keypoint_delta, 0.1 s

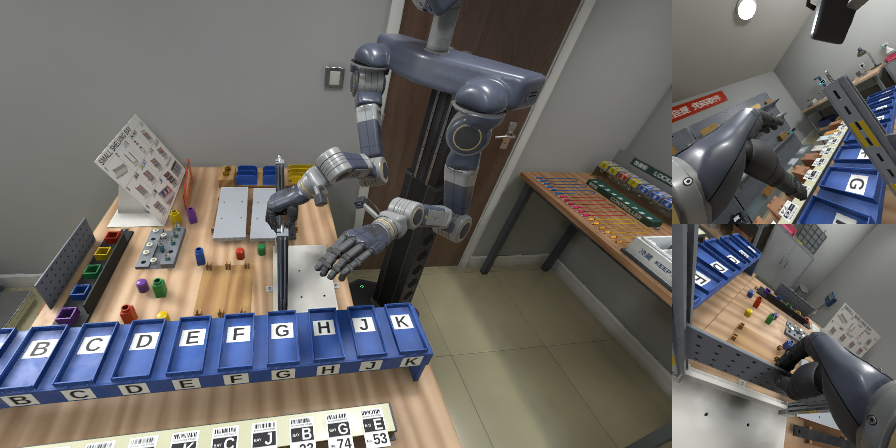R -95 569 693, -8 100 0, -100 -8 -3, 0, tips 15 39 124, 26 51 125, 8 53 125, -9 41 58, -20 36 58. L 43 494 475, -52 68 -53, 44 74 52, 96, tips 15 12 123, 21 -106 124, 4 -106 125, -13 -107 122, -28 -104 102. Base. Camera 1610, 6 61 79, 100 -10 0

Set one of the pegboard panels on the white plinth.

R500539501t503525488i495488495m498488493r500499500l501500500 L500500500500500500500500500 B500500500
